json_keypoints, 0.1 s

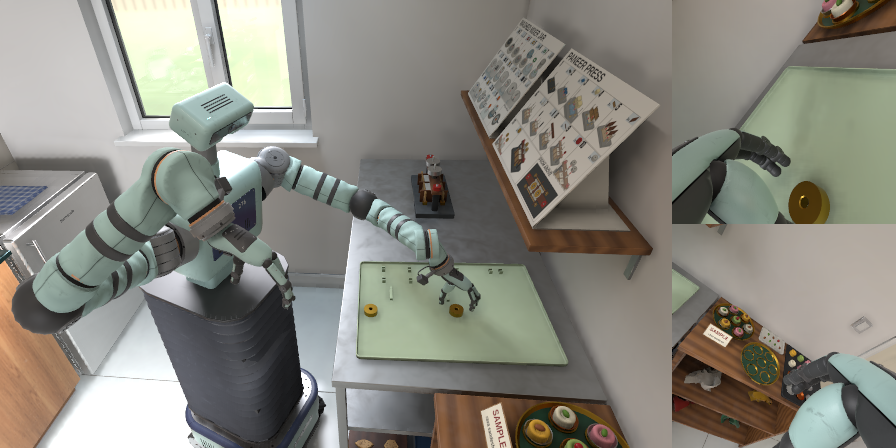R 456 -327 437, 0 0 -100, 100 0 0, 81, tips 13 -10 103, 18 89 104, 3 90 105. L 683 167 41, 0 0 -100, -98 -20 0, 65, tips 13 0 105, 20 -77 105, 5 -78 106. Base. Camera 784 -685 874, -39 72 -57, 89 45 -4
{"right": {"points": [456.1, -327.1, 556.5, 405.3, -327.2, 436.7, 505.9, -327.2, 436.3], "thumb": [12.6, -10.4, 103.3], "index": [17.8, 89.0, 104.3], "middle": [3.4, 89.6, 105.3]}, "left": {"points": [683.3, 166.3, 161.3, 641.4, 158.0, 41.3, 724.7, 175.3, 41.2], "thumb": [12.6, 0.0, 104.7], "index": [20.4, -77.4, 105.4], "middle": [5.3, -77.9, 105.8]}, "base": [0.0, 0.0, 0.000]}

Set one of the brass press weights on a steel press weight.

{"right": {"points": [456.0, -327.1, 556.5, 405.3, -327.3, 436.6, 505.9, -327.3, 436.3]}, "left": {"points": [683.6, 167.5, 160.6, 641.7, 159.1, 40.7, 724.9, 176.4, 40.5], "thumb": [12.7, 0.6, 104.7], "index": [20.4, -77.6, 105.4], "middle": [5.3, -77.4, 105.8]}, "base": [-0.1, 0.1, 0.000]}
